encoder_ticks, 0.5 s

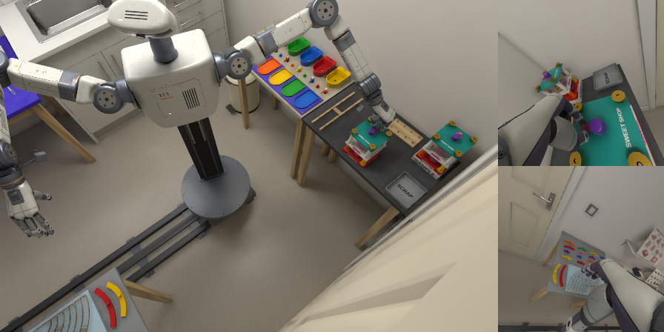R joints 41 123 -40 119 109 -46 8, 390 -487 405, 0 0 -100, 100 0 0, 96, tips 15 -12 123, 21 106 124, 4 106 125, -13 107 122, -28 104 102. L joints 30 109 -78 86 85 -13 39, 317 751 166, 0 0 -100, -75 -66 0, 2, tips 16 -34 124, 16 -57 125, 6 -45 63, -10 -43 55, -22 -42 50. Torso joints 789. Base. Camera 891 60 1276, -46 9 -88, 30 95 -6
2514,3448,1589,3405,3289,1522,2140,96,15,-12,123,21,106,124,4,106,125,-13,107,122,-28,104,102,2393,3284,1163,3027,3016,1902,2492,2,16,-34,124,16,-57,125,6,-45,63,-10,-43,55,-22,-42,50,789,0,0,2048

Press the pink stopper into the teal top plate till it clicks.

2508,3447,1600,3408,3285,1520,2150,96,15,-12,123,21,106,124,4,106,125,-13,107,122,-28,104,102,2387,3260,1155,3004,3006,1915,2502,0,17,-53,117,19,-38,117,6,-45,63,-11,-43,56,-22,-42,51,788,0,0,2048
